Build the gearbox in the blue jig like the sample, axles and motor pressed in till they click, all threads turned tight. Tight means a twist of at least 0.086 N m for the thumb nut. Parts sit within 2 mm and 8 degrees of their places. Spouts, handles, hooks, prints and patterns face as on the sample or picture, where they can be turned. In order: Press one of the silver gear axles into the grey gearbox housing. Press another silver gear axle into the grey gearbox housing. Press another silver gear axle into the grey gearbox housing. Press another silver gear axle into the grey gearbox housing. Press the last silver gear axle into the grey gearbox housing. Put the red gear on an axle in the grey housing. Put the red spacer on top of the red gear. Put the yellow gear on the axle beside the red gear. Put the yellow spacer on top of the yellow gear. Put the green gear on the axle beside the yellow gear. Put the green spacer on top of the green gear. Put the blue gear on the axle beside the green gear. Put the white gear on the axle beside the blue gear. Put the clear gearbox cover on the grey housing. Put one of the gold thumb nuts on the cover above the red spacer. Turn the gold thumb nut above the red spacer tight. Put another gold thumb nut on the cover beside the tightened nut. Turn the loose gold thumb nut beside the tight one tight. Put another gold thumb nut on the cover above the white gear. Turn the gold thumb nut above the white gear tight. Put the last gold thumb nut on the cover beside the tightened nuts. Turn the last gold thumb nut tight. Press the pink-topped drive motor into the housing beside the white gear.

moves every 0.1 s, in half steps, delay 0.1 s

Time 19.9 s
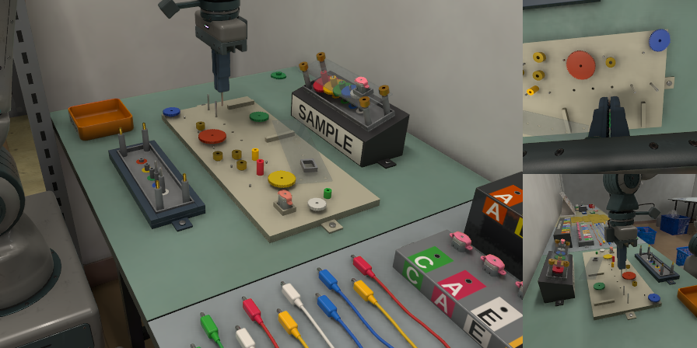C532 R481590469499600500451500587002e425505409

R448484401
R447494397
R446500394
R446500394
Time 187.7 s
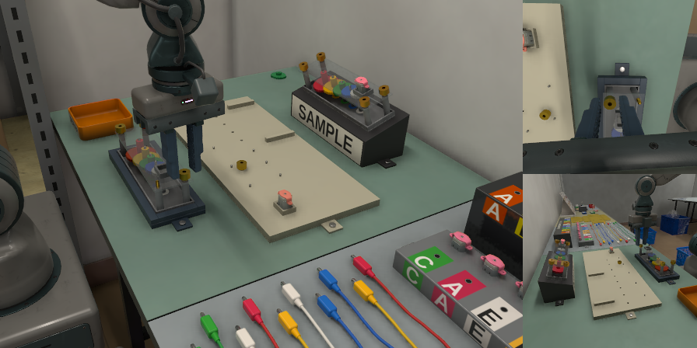C532 R473597407499600501426500433023e396502387

R498500499500426500500
R500500500500470500492
hold
R500500500500500500493
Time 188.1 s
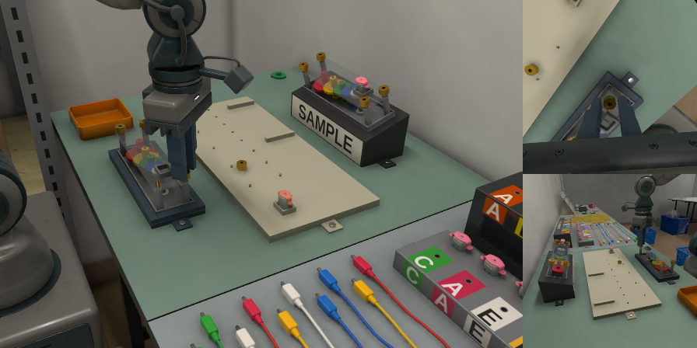C532 R473597407499600500473500404016e397502385

hold
R500500500500510500494
R500500500500550500500
R500500500500594500500
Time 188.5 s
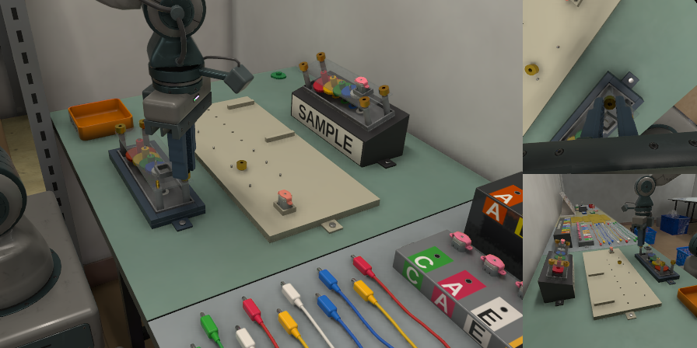C532 R473597407499600501471500404015e397502385

R500500500500620500500
R500500500500626500500
R500500500500626500500
R500500500500624500500
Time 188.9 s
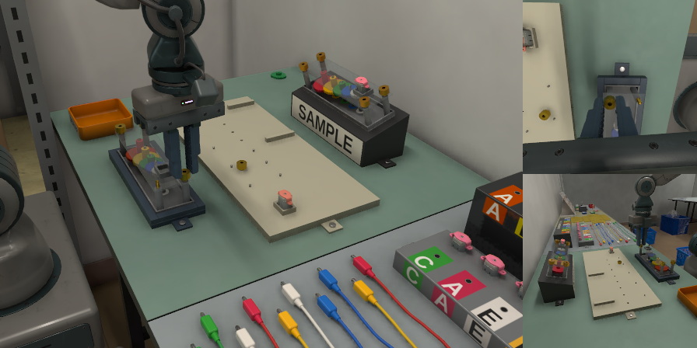C532 R473597407499600501413500452015e396502387

R500500500500624500500
R500500500500626500500
R500500500499626502500
R500500500499626502500
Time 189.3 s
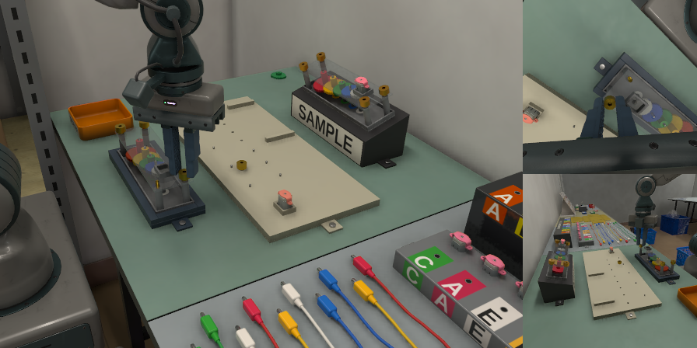C532 R473597407499600501407499538015e395502389

R500500500500626500500
R500500500500626500500
R500500500500624500500
R502500501500624500500
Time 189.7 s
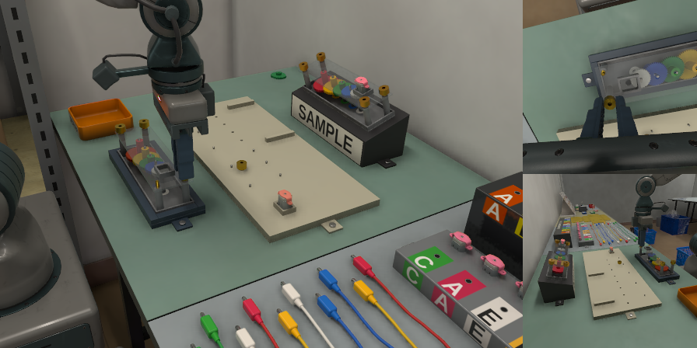C532 R473597407499600501472499596015e395502392

R502500501500626500500
R500500500500626500500
R500500500500626500500
R500500500500618500500
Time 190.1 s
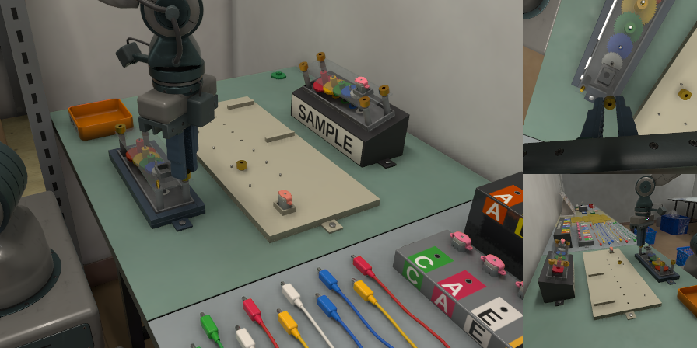C532 R473597407499600500557500582015e395502394

R500500500500576500500
R500500500500530500500
hold
hold
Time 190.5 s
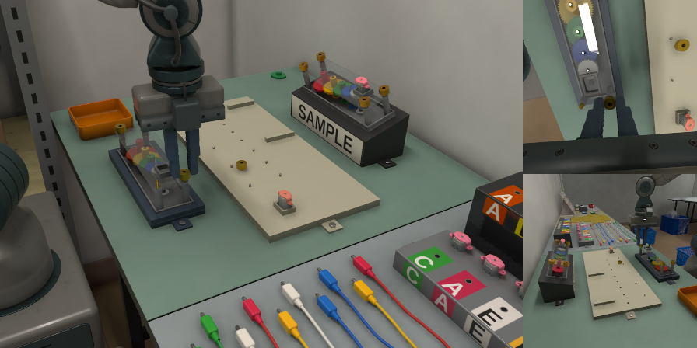C532 R473597407499600500592501540015e395502395

R502500501500502500510
R502500501500502500508
hold
hold
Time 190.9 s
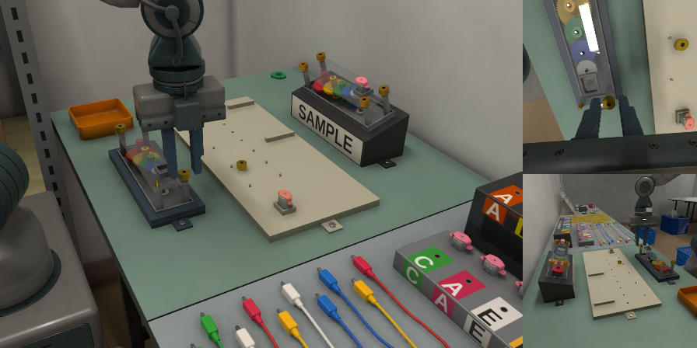C532 R474597407499600500592501539023e395502395

hold
R500492500
R500482500
R507478511500494500500
R516480522500484500500
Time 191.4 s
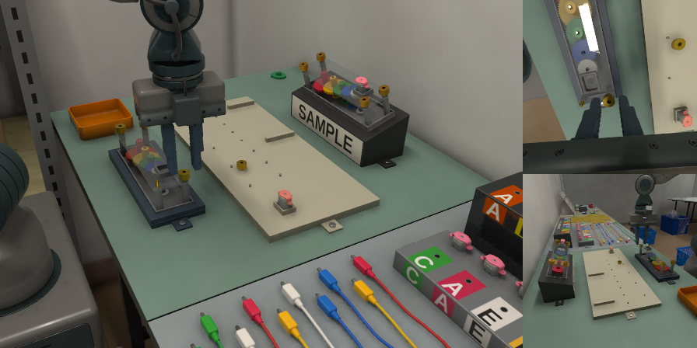C532 R474595407499600500592501539023e394502395

R527488534500456500500
R531496540500426500505
R535502547502406501500
R538504550502396501500
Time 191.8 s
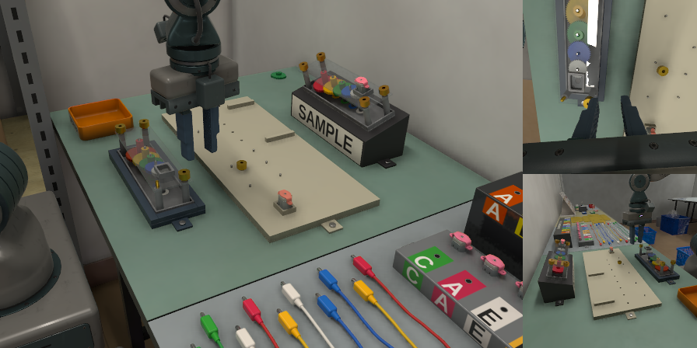C532 R479593415499600500571501571028e399502395

R540506551500390500500
R540508551501386498500
R537510548501384498500
R532514544500384500500
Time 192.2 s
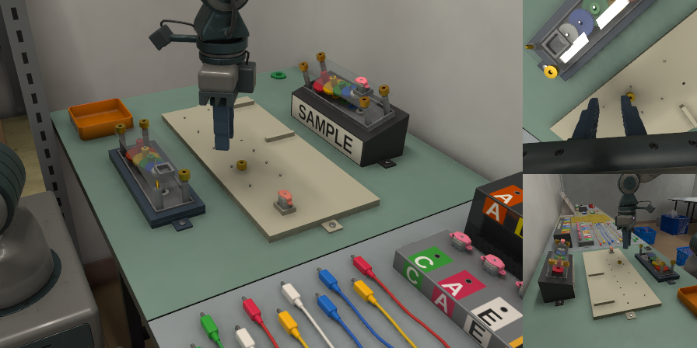C532 R487594425499600500499500600028e410502397

R524520535500388500500
R519524525502394501500
R511522512502402501500
R504518506501416498500
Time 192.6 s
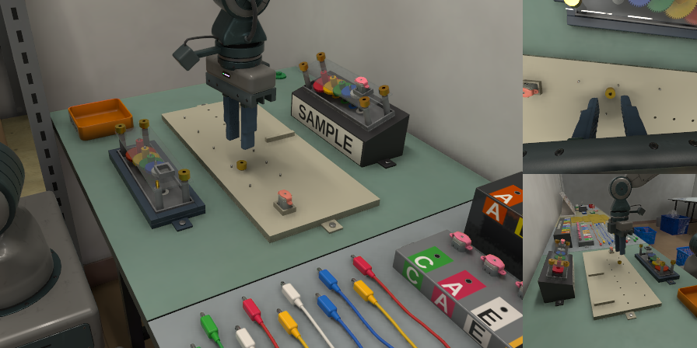C532 R492598432499600500429499570028e419503400

R500510500501448498500
hold
hold
hold
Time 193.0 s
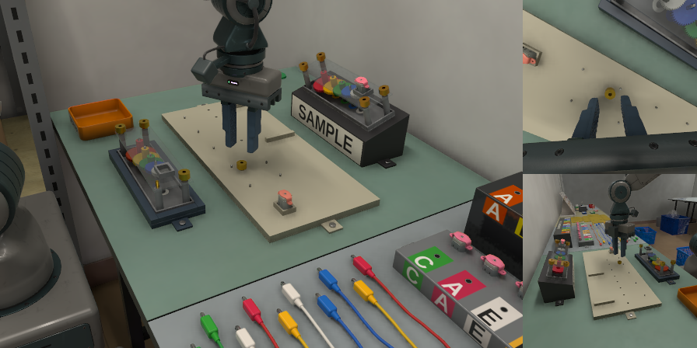C532 R492600432499600501410499544028e420503400

R500514500
R500530500
R500538500
R498536499
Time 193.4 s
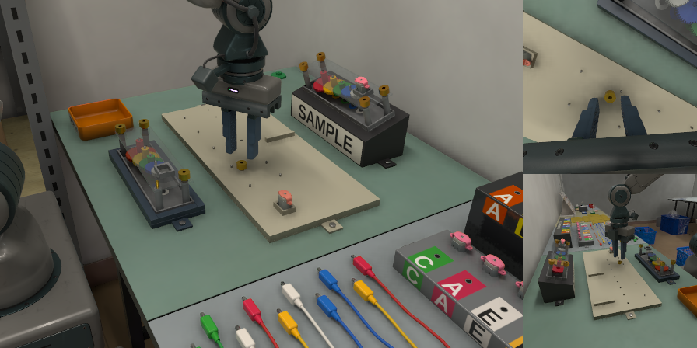C532 R492604432499600501411499545028e422503400

R498522499
R500510500
hold
hold
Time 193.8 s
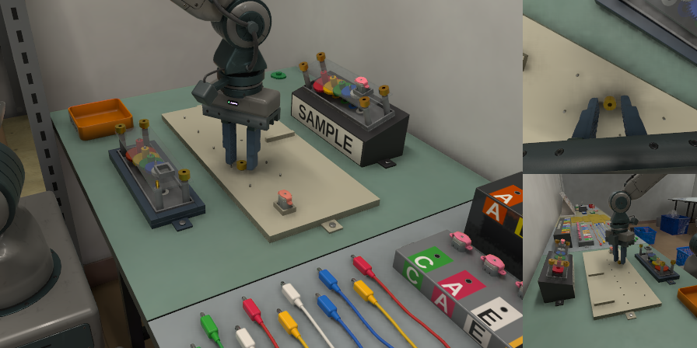C532 R492608432499600500411499545028e424504401

R500498500500500500492
hold
R500500500500500500492
hold
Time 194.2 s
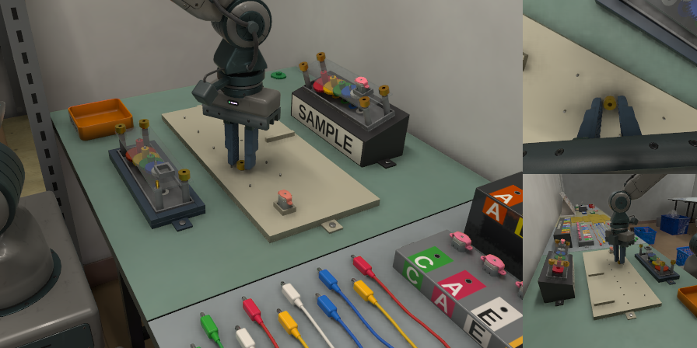C532 R492608432499600500411499545016e424504401

R500500500500500500493
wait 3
R500484500
R498464499
R494440494
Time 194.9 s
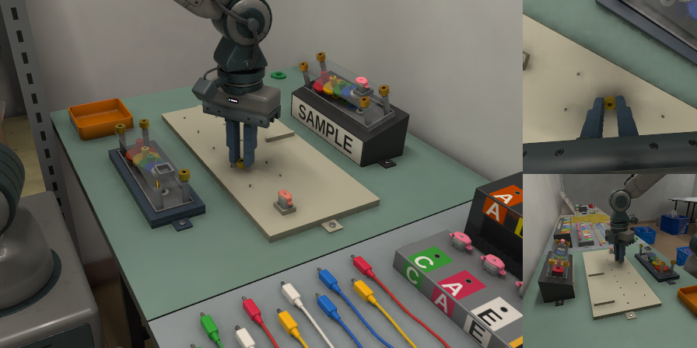C532 R492606432499600500411499545015e424504401

R490428486500496500500
R481438479500476500500
R477458474500452500500
R472476470499432502500
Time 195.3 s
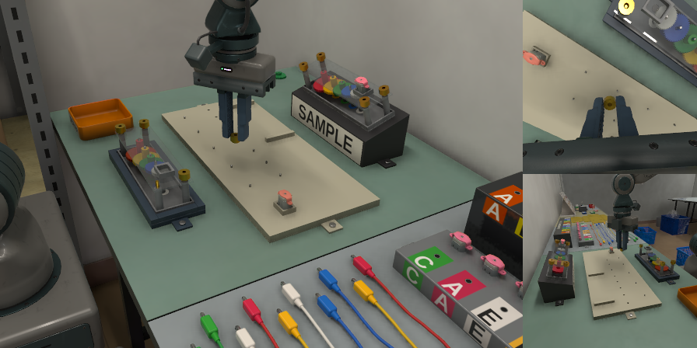C532 R489593429500600501406499534015e415502398

R472484470499420502500
R470492469500412500500
R471498467500406500500
R471500467500402500500
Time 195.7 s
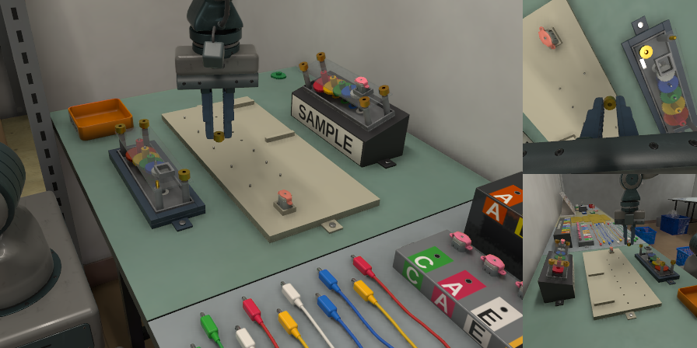C532 R483590422499600501403499477015e407502396

R471500467498400499500
R469500467500396500500e458502493
R469498467500396500500
R471500467500398500500
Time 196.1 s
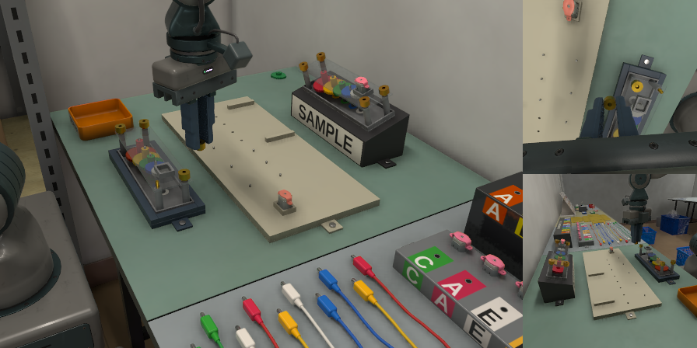C532 R477591416499600501443500418015e399502394

R472500470500404500500
R478500476500430500500
R487500487500458500500
R492500493500474500500
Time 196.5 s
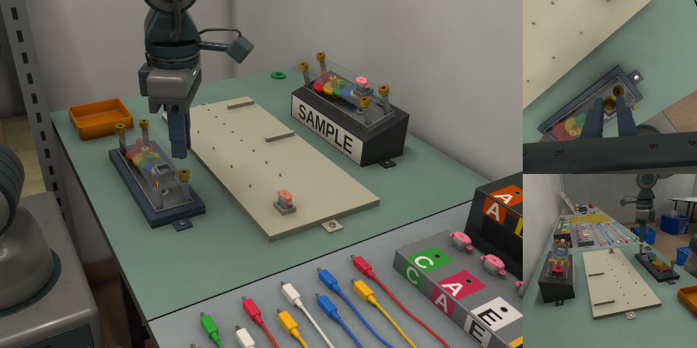C532 R472591410499600500497500400015e392503391

R494500494500478500500
R494498492500478500500e497502472
R494500492500478500500e503502451
R494500492500480500500e508504442
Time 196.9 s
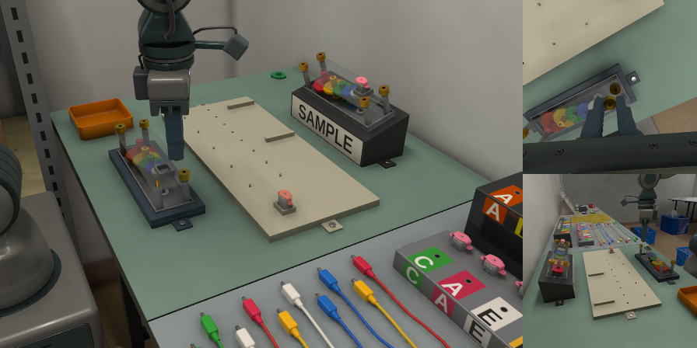C532 R471590409499600501514501401015e391503388

R494500494500482500500e508506442
R494500494500480500500e510508442
R494500494500478500500e511512440
R494500494500478500500e514514435
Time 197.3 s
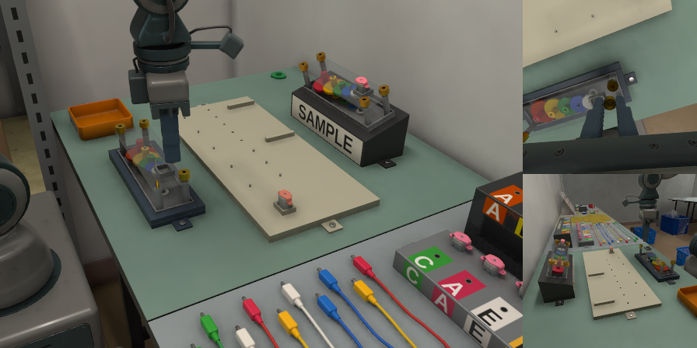C532 R469591407499600501528501404015e392504376

R492500491500476500500e517520428
R490502491500472500500e521524421
R489502490500468500500e529532411
R489504488500464500500e538540403
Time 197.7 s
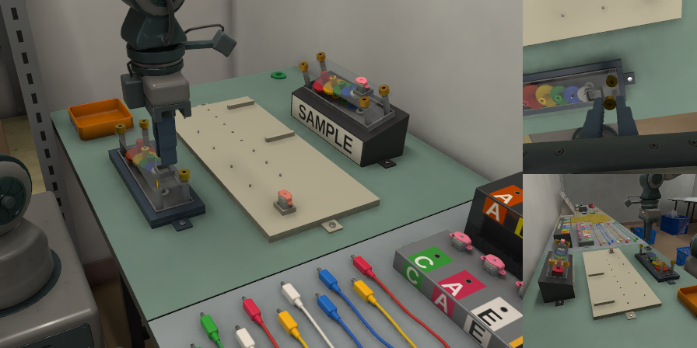C532 R467591405499600500546501411015e396508361

R488508486500470500500e536544413
R486516485e526538433
R489514488500496500500e513526458
R496508494
